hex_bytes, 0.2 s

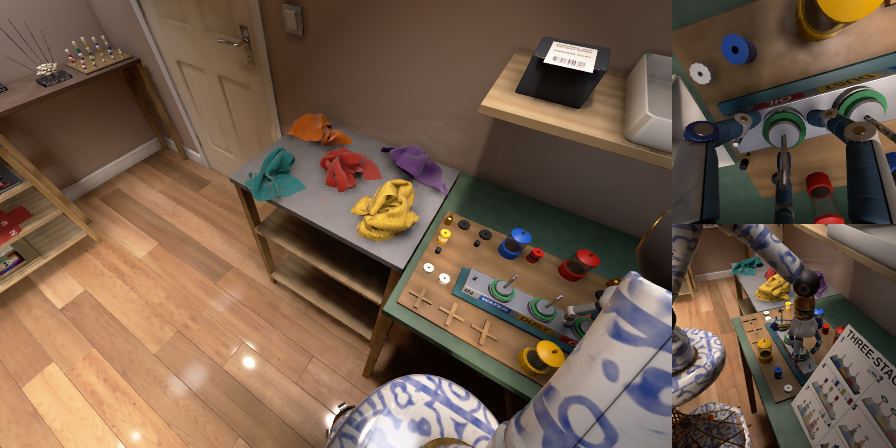R 538 612 208, 0 100 0, -20 0 98, 60, tips 0 -38 146, 33 19 147, -33 19 146. Base. Camera 682, 0 78 63, 100 0 0

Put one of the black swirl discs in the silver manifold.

76D84F77B80182888A9E28008288007C67E87F482A7F0800800800800
